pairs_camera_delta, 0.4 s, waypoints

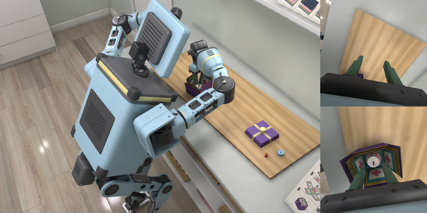R 213 -149 1788, 9 70 71, 73 -53 44, 46. L 102 -343 1906, 10 71 70, 72 -53 44, 57. Base. Camera 1267, -8 -71 -70

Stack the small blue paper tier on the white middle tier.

R: position x=+28 y=+6 z=-54 rotation rx=-0.1 ry=+0.0 rz=+0.0 | base forward=+0 left=+0 turn_left=+0.0
